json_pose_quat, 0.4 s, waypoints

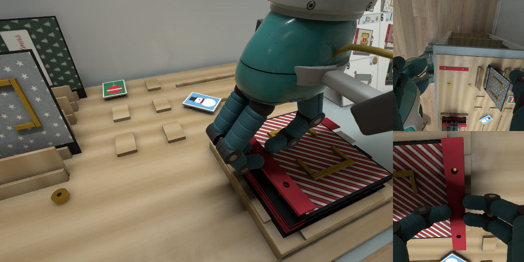R 292 -153 75, 2 1 -100, 1 100 1, 13, tips 0 -17 129, 12 13 130, -12 13 131. L 289 343 354, 1 0 -100, 100 0 1, 126, tips 0 75 145, 12 -74 147, -12 -74 147. Base. Head -22 42. Camera 186 -31 244, 69 -28 -67, -37 -93 0
{"right": {"position": [0.292, -0.153, 0.075], "rotation": [0.011, 0.003, 1.000, 0.003], "gripper": 0.013, "thumb": [0.000, -0.017, 0.129], "index": [0.012, 0.013, 0.130], "middle": [-0.012, 0.013, 0.131]}, "left": {"position": [0.289, 0.343, 0.354], "rotation": [0.002, 0.706, 0.708, 0.004], "gripper": 0.126, "thumb": [0.000, 0.075, 0.145], "index": [0.012, -0.074, 0.147], "middle": [-0.012, -0.074, 0.147]}, "base": [0.000, 0.000, 0.000], "head": [-0.384, 0.734]}

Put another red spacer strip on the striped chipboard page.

{"right": {"position": [0.292, -0.153, 0.065], "gripper": 0.000, "thumb": [0.000, -0.013, 0.127], "index": [0.012, 0.010, 0.129], "middle": [-0.012, 0.009, 0.129]}, "head": [-0.382, 0.733]}
